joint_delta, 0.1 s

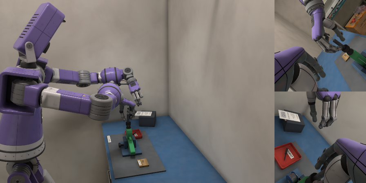R joints 87 23 -88 101 44 -70 64, 488 40 200, 0 1 -100, 94 35 0, 24, tips 13 27 124, 24 64 124, 6 67 126, -10 43 55. L joints 76 32 -51 50 112 -78 -99, 588 153 236, 28 -32 -90, 18 94 -28, 23, tips 15 -28 124, 23 -66 126, 7 -66 125, -10 -40 66. Torso joints 525. Base. Camera 208 -1286 771, 24 93 -29, 96 -26 -4

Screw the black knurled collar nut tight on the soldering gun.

R542512520528544469496510t501495500i500506501m500505500r500498505 L498498499495500499497499t500501500i500500500m500500500r500500500 T501 B500500500
